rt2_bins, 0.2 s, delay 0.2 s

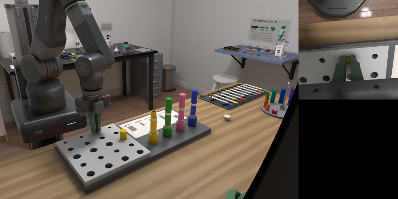R 363 88 50, 0 0 -100, -6 100 0, 8. Camera 1061 -174 464, -75 53 -39, 57 82 1

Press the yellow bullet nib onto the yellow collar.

0 130 130 148 128 128 128 255
